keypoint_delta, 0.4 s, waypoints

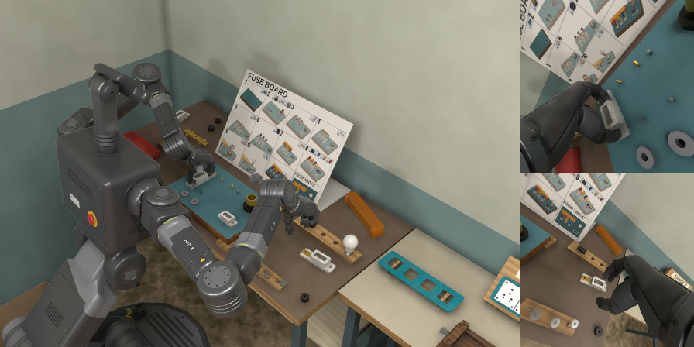R 117 1102 1160, 0 100 0, 74 0 67, 39, tips 15 20 124, 23 74 125, 7 74 125, -10 40 66, -21 39 59. L -199 1207 1523, -17 97 19, -73 0 -68, 63, tips 16 -7 124, 24 -86 126, 6 -86 125, -10 -42 57, -22 -41 52. Base. Camera 1272, 1 62 79, 100 -1 0

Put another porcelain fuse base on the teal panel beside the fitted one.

R505506501490501482509501519t500488500i500512500m500512500r500500500l499500500 L499482501496500498505500504t499503500i500496500m500497500r500501507l501501505 B500500500
